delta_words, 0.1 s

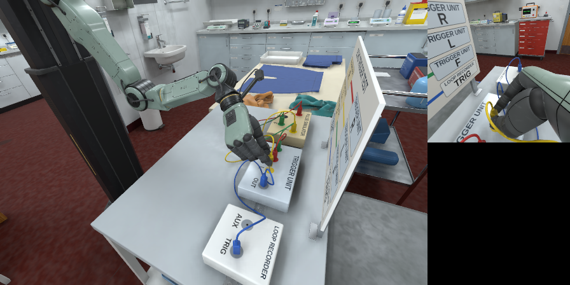R 115 346 389, 59 76 -25, -36 -2 -93, 1, tips 18 42 149, 21 69 151, 8 54 75, -14 52 67. Base. Camera 433, -5 59 80, 100 8 0

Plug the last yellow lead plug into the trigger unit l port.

R right 1 down 1 tipaway 3 cw 3 tipright 1 close 1t503515496i502483494m500500500r500499501
